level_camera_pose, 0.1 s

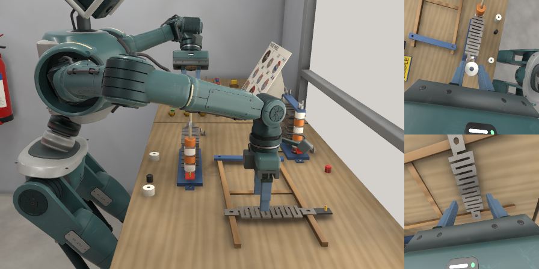R 141 436 799, 0 100 0, 4 0 -100, 66. L -32 281 1197, 1 87 -50, -100 0 -2, 29. Base. Camera 490, 0 34 94, 100 -1 0
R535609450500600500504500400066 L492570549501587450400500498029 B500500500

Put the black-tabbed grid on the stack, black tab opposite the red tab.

L492571545501587450400500498000
